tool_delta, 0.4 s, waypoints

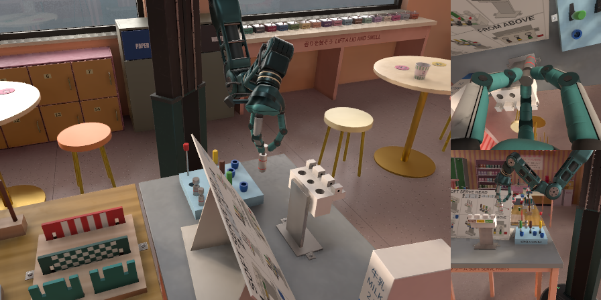R 98 474 808, -1 99 -17, 46 15 87, 15, tips 0 -15 151, 14 8 152, -15 8 152. Base. Camera 750, 0 52 86, 100 0 0

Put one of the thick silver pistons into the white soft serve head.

R339483507497490462485t500521488i473485481m527485481 B500500500
